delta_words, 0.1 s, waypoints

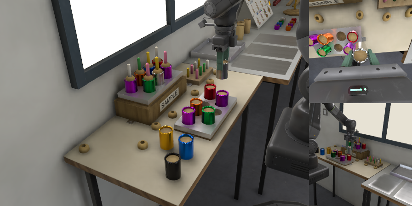R 227 447 1028, 0 100 0, 52 -1 85, 45. Base. Camera 607, -3 50 86, 100 7 0

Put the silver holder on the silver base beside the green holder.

R left 23 up 28 near 67 tipnear 1 close 6 B500500501
